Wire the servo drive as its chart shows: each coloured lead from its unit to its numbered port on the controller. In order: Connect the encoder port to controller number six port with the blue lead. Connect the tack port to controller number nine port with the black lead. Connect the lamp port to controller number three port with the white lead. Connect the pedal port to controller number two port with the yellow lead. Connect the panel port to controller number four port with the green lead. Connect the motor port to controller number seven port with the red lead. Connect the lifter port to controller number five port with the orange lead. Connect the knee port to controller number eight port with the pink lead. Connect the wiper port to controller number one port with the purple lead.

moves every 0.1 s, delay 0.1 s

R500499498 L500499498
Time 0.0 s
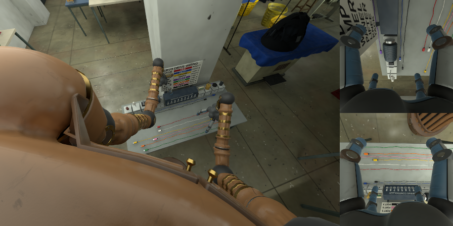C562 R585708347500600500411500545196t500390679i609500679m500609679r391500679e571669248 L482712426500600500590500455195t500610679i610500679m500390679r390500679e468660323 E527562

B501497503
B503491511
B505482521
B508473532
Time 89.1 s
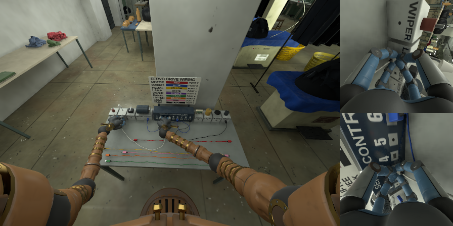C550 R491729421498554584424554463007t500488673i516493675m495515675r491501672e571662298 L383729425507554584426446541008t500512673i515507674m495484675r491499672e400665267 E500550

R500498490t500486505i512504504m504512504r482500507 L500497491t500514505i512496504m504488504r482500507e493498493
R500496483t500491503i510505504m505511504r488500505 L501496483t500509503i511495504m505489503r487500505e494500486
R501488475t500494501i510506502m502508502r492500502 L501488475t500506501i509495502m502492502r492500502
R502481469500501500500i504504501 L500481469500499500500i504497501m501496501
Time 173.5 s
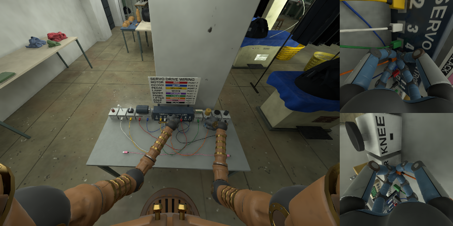C550 R596728417498572570427547450014t500485674i516496675m496518675r489500672e569674268 L510728420506571570430453554011t500513674i518505676m496483676r489500673e456670280 E500550

hold
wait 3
R498500502507500501500t500502499i490504495m504490494r503500498 L499501502507500498500t500497498i487495493m504513493r506500497
R498501502513501502500t500507495i482504489m504482489r511500493 L499502503513499497500t500491495i479495488m504521488r514500492
R499502502514502502500t500508495i481504488m504481488r511500492 L499502502514498497500t500491495i478496487m504522487r514500491
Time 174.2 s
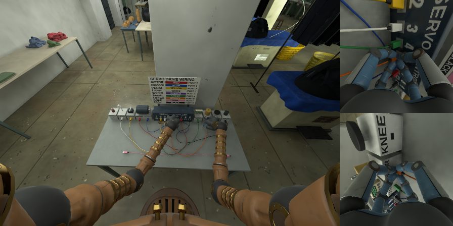C550 R595728418498569573426548452013t500485674i516496675m496518675r490500672e569674266 L510728421507569573429452552010t500513674i517504676m496483676r490500673e455670278 E500550

R499500504513501501500m504482489r511500493 L499501504513499497500t500492495i478495487m504522487r515501491
R499501505510501501500i482506489 L500502506509500498500
R499501506506500500500 L500501508506500499500t500493496
R499501507505500500500 L499501509506500500500r514501491
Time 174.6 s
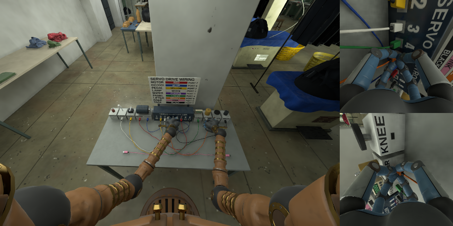C550 R596729419498555583424553462009t500488672i515494674m496516674r491501671e568675262 L511729422508556583427447542006t500511673i516506675m496485676r491499673e454672275 E500550

R499500507505500500500 L499500508505500500500
R499499506501500500500 L498499508501499500500t500492495m504521487
R499498506497500500500 L499498508497499500500
R499498506497500500500 L499499508497500500500
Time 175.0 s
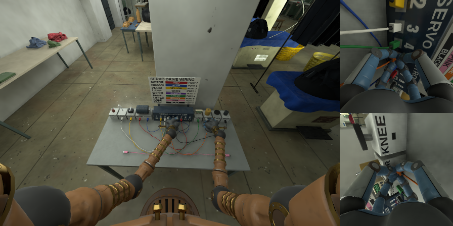C550 R596729421498552585424555465009t500488672i515494674m496516674r492501671e568675263 L511729423508552585426445540006t500511673i516507675m496485676r491499673e455672275 E500550

hold
Lr514501491
hold
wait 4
R499499501 L499500502
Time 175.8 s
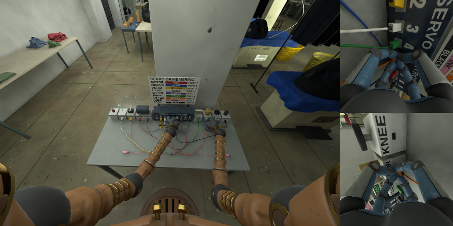C550 R596729421498555584424553463009t500488672i515494674m496516674r492501671e568675263 L511729423508555583427447542006t500510673i516507675m496485676r491499673e455672276 E500550

R499499497 L498499498
R499499496 L498499497
Lr515501490
hold
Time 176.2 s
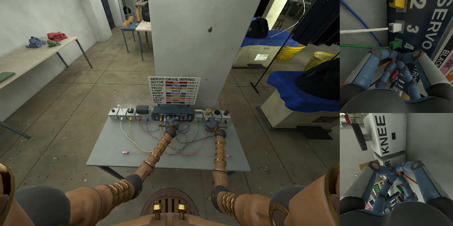C550 R596729419498555584424554463008t500488672i515493674m495516674r491501671e568675260 L511729421508555583426447542006t500510673i515507675m495485676r491499673e454672273 E500550

Li479493487
hold
Lm505522486
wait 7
R499499500t500504497i484504490m504484490r509499494 L499499500t500493496i480496488m504520488r514501491
R499499501t500498501i493504496m504492496r500499500 L499500501t500499499i489496494m504511493r505501497
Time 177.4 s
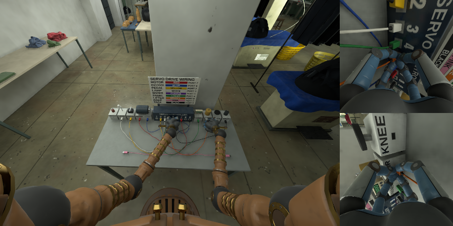C550 R595729418498554584424554463009t500488672i515493674m495516674r491501671e568675260 L510729421508554584426447542006t500510673i515507675m495485676r491499673e454672272 E500550

R499499499t500489505i506504502m504505502r488499506 L499500500t500511504i505496501m504496501r489501504
R499499496t500486506i512504505m504511505r481499508 L499499497t500516505i512496503m504488503r482501506
R499498490i513504505m504512505 L499498491i513496503m504487503
R499496484t500492503i511505504m504510504 L499497484t500507503i510495504m505490503r492500503
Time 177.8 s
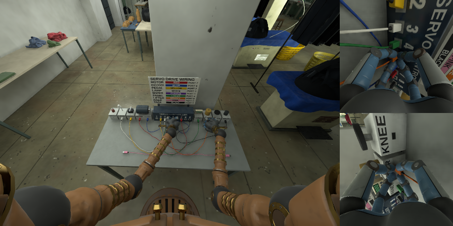C550 R595729418498554584424554463021t500480676i520495676m497520676r482500675e568675260 L510728421508554584426447541018t500519676i519506676m496481677r483500676e454672273 E500550

R499487477t500495501i506504501m501505501r494500501 L499489475t500506501i510494502m504489502r494500501
R498481470500501500500i502503500 L497480468500499500500t500503500i505496501m503491501
R500482469498508501500t500499500r498500500 L485481465499491499500i501499500m500497500r497500500
R501486472497516502500i499500500 L473484466498483498500m498502500
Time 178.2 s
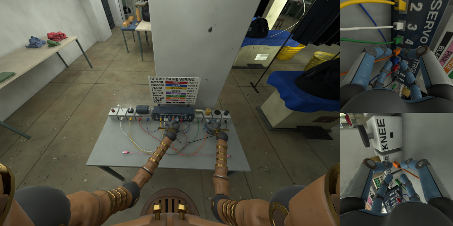C550 R595725410498555584424554463039t500471679i530500679m500529679r472500679e566676249 L510726413507555583426447542039t500528679i530499679m502470679r473500679e451675262 E500550

R503489473496521502500e487500479 L463488469496478498500i498501499
R507490471496524502500e485499483 L454491470495476498500
R510490468495527502500 L449492471495475498500
R510491468495526502500 L447493472496474498500
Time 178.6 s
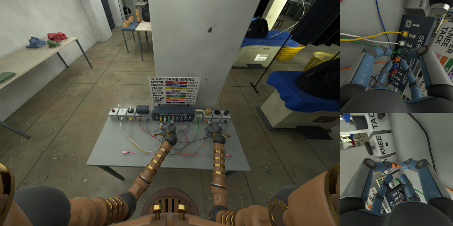C550 R597720398516559579416550480039t500471679i529500679m500530679r471500679e561677240 L497719399488559580416451524040t500529679i530500679m500470679r471500679e449676253 E500550

R512492469496526502500 L447494472495473498500
R513494470496526502500 L446495473495473498500
R513495470495526502500 L446497474495474498500
R514496470495526502500 L445498475495474499500
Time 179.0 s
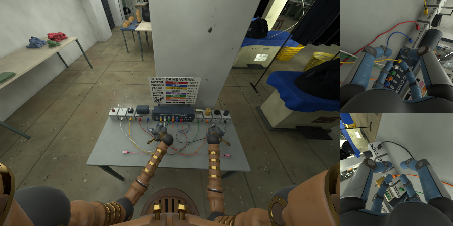C550 R604717382544566561412545515039t500471679i529500679m500530679r471500679e558676236 L470717384460566564411456490039t500529679i529500678m500470679r471500679e447677248 E500550

R514497470495526502500 L445498475494474499500
R515498470495526502500 L444499475494474498500
R514500470494525502500 L444501475495473498500
R514502470494525503500 L445502475495473498500
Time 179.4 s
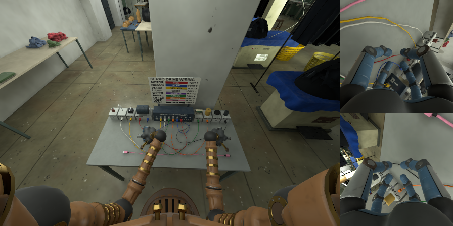C550 R611716367560571536422544545039t500471679i529500679m500530679r471500679e558677239 L445717372443572540419457461039t500529679i529500678m500470679r471500679e446677248 E500550

R514503472495525503500 L448503476494475498500
R513505474495523502500 L452505478495478498500
R510504480496517502500 L463505482496482499500
R506504486497512501500 L475504487497487499500
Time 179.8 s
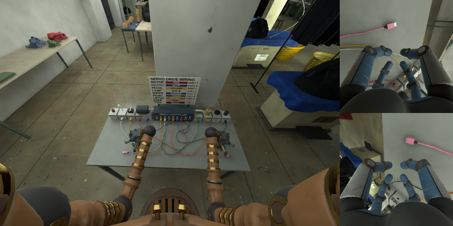C550 R617718354565575508440545567039t500471679i529500679m500530679r471500679e561677245 L422719360436576512436456437039t500529679i529500678m500470679r471500679e445677250 E500550

R503502493498507500500 L486502492498493500500
R501500497
hold
hold
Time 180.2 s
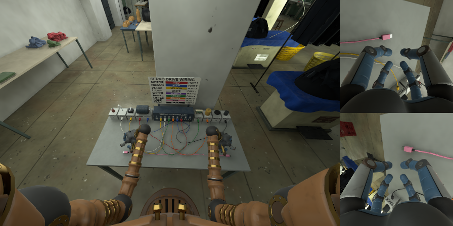C550 R619719350565576499448546572039t500471679i529500679m500530679r471500679e562677248 L415720356436577502444454431039t500529679i529500678m500470679r471500679e445676252 E500550

hold
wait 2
R501500499
hold
L501499499
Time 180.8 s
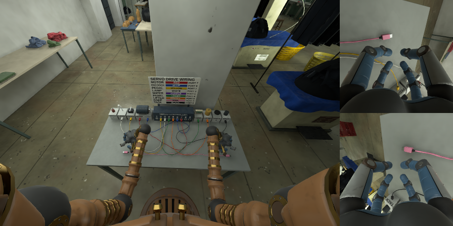C550 R619720350565576498448546572039t500471679i529500679m500530679r471500679e562677248 L415720356436576502444454431039t500529679i529500678m500470679r471500679e445676252 E500550

hold
L500500499
R501501495500500501500 L498502495
R504509481500499501500 L493509481
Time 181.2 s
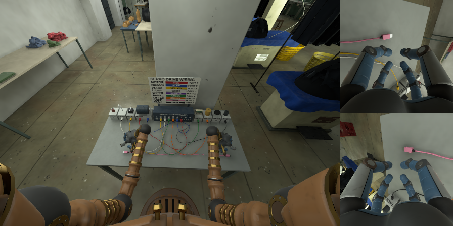C550 R619720350565576498448546572039t500471679i529500679m500530679r471500679e562677248 L416720356436576502444454431039t500529679i529500678m500470679r471500679e445676252 E500550

R506517469500498501500 L489516471501501500500
R506522469501497500500 L489522472501502500500
R503523478501497500500 L492524479
R501520490 L496520490
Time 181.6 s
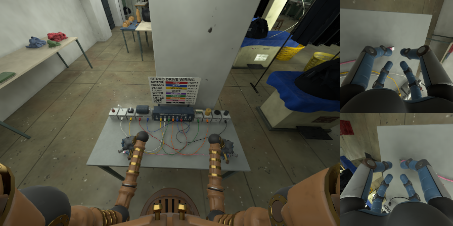C550 R622728339564577501445545570039t500471679i529500679m500530679r471500679e557676238 L412728346436577503443455432039t500529679i529500678m500470679r471500679e444677242 E500550

R500515498 L499515498
R500510500 L501510501
R500507499t500504500i495500500m500495500r503500500 L501506500t500497500i497500500m500505499r504500500
R500504499t500510500i490500500m500490500r509500500 L500503499t500491500i491500500m500510499r509500500
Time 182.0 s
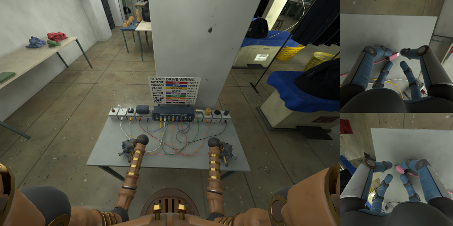C550 R622734337564577501444545570039t500471679i529500679m500530679r471500679e556676234 L411735344435576503443454432039t500529679i529500678m500471679r471500679e443677239 E500550

R500502499t500511500i489500500m500488500r511500500 L499503498t500489500i489500500m500511500r511500500
Rt500503498i494500497m500494497r505500498 Lt500499499i499500499m500502499r503500498
R500500499t500503497i491500495m501492495r507500496 Lt500499498i496500497m501505497r505500497
Rt500505496i487501492m501488492r509500494 Lt500496496i492499494m501510493r508500494
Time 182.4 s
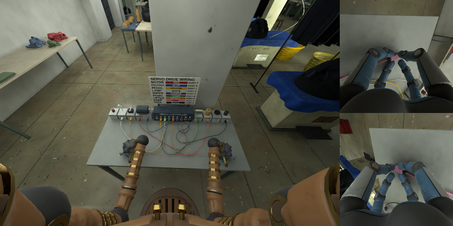C550 R622735338564577501444545570022t500480678i521499679m499521679r480500678e556676235 L411736345436576503443455432024t500521678i523501678m499478679r480500678e443677239 E500550

R500498499t500507497i487502493m502487493r509500495 L500498499t500492496i488499494m501513493r511500494
R499493499t500504498 L501494499t500494497
R498488499m504490495 L501488499r504500498
R498481499m504491495 L502481499
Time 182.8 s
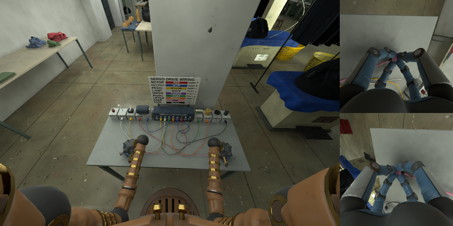C550 R622733338564577501444545570012t500486674i517495676m496518676r488500673e556676234 L411734344436577503443455432012t500515674i519504676m496483675r489500672e443677239 E500550

R498480499 L502480499
R499488499 L501488499
L500496499500500500500
R500499500
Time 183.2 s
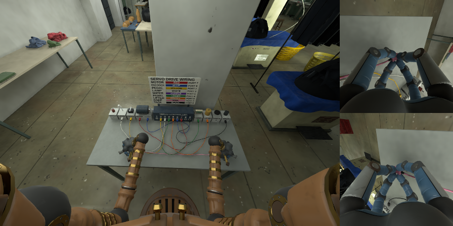C550 R621727338564577501444545570012t500486674i517495676m496517676r488500673e556676234 L412728344436577503443455432012t500515674i519504676m496483675r489500672e443677239 E500550

hold
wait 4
Ri491505495
hold
hold
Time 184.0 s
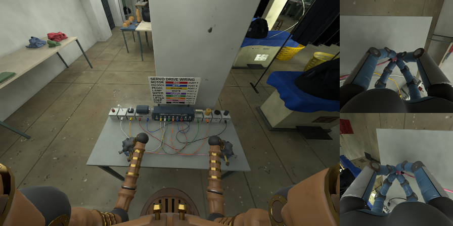C550 R621727338564577501444545570012t500486674i517495676m496517676r488500673e556676234 L412728344436577503442455432012t500515674i519504676m496483675r489500672e443677239 E500550

hold
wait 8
R500497504500496500500 L503495511500504500500
R500494510500492500500 L508490523500508500500
R501492517501488500500 L517485534501512500500
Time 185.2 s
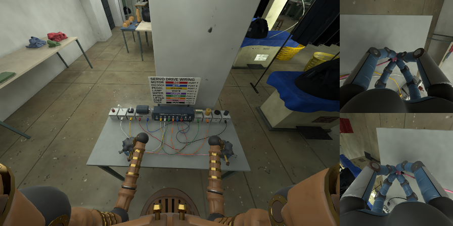C550 R621727339564577503442545568012t500486674i517495676m495517676r488500673e556676234 L413727347436577505441455433012t500515674i519504676m496483675r489500672e443677240 E500550

R501491522502485499500 L526483542502516500500
R501490523502483499500 L534483542502517500500
R501489523502483500500 L540486538501517500500
R500490523502483500500 L543489534501518500500
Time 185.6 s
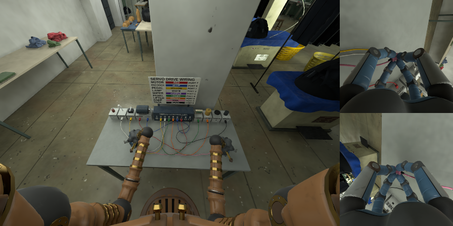C550 R621723348562576517429545555012t500486674i517495676m495517676r488500673e557676234 L424720364438576520428455447012t500515674i519504676m496483675r489500672e445677249 E500550

R500491523502483499500 L547491531502518500500
R500491523502483499500 L549492528502518500500
R500491524502483500500 L551495525502518500500
R500492524502482500500 L552496523502517499500
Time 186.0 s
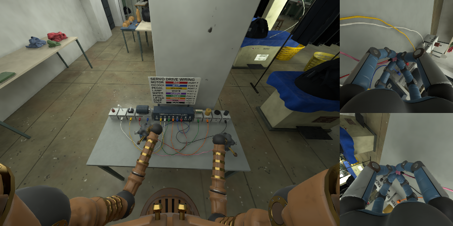C550 R621719360556576534418545536012t500486674i517495676m495517676r488500673e558676235 L444716380445575537417455468012t500515674i519504676m496483675r489500672e447676257 E500550

R500493524501482500500 L554498521502518499500
R499493525501483500500 L554499519502518500500
R499494525502483500500 L555500517501518500500
R499495525502483500500 L555501516501518499500
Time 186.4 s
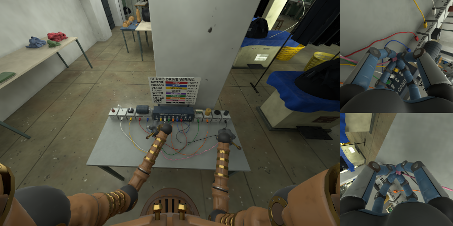C550 R621717372545575548411544513012t500486674i517495676m495517676r488500673e560677238 L468715390457574551411455490012t500515674i519504676m496483675r489500672e451675263 E500550

R498496525502483500500 L555502514502518499500
R497498525502483500500 L555503512502518499500
R498498525502483500500 L556504512501517499500
R497501525502483500500 L556505511501517499500
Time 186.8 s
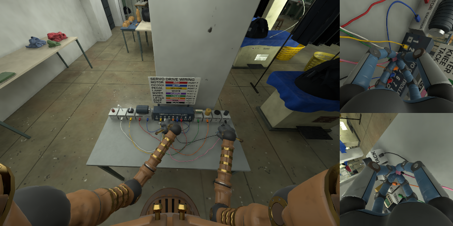C550 R620715384531574560411545491012t500486674i517495676m495517676r488500673e563677244 L494716398472573562412455513012t500515674i519504675m496483675r489500672e454673269 E500550

R497503525502483500500 L556506510501518499500
R496506524502482500500 L555507508501519499500
R496508523501483500500 L554508507502518499500
R496511519501484500500 L551509506502517499500
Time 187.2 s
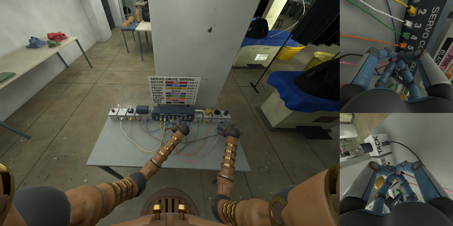C550 R618717396514572568417545469012t500486674i517495676m495517676r488500673e567676252 L520719403489572568419454535012t500515674i519504675m496483675r489500672e459670276 E500550

R496512515502486500500 L545509505501515499500
R497511509501490500500 L533506503500511499500
R497507505501493500500 L520503501500507499500
L509502499500504498500
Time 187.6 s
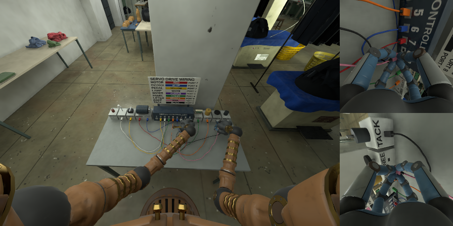C550 R616722403501571570424546454012t500486674i517495676m495517676r488500673e570675259 L539722406502571570427453550012t500515674i519504675m496483675r489500672e464667282 E500550

hold
hold
hold
R500500499
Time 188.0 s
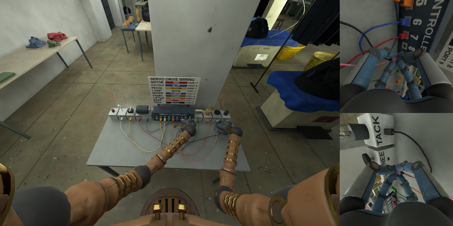C550 R615723404498571571426547451012t500486674i517495676m495517676r488500673e571675260 L543723406506571570429454553012t500515674i519504675m496483675r489500672e465667283 E500550

hold
hold
hold
hold
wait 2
